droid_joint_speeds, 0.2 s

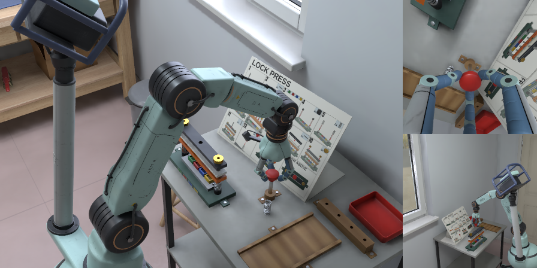R joints 5 12 102 1 54 -1, 448 -42 902, 0 0 -100, 100 -9 0, 35, tips 0 -25 146, 22 13 146, -23 13 146. Torso joints 149. Base. Camera -353 -783 1990, 45 61 -65, 81 -59 0

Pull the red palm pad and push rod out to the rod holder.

[0.00, 0.04, 0.03, 0.00, -0.06, 0.00, 0.85, 0.000, 0.000, 0.000, 0.000, 0.000, 0.000, 0.000, 0.000, 0.000, 0.000, 0.000, 0.000, 0.00]
